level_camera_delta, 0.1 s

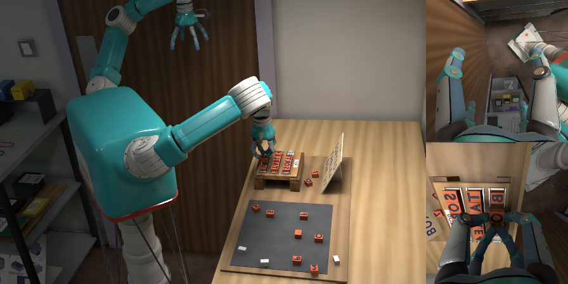R 77 977 1585, 1 100 3, -52 -2 85, 18, tips 0 -23 123, 22 0 122, 0 8 118, -10 0 118. L -165 674 1962, 0 100 0, 44 0 -90, 126, tips 0 73 123, 73 0 123, 0 -73 123, -73 0 123. Base. Camera 1092, -5 50 87, 99 11 0

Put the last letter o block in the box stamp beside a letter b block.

R500500499497500500485t500507497i489500496m500500499r500500500 L500500500 B500500500
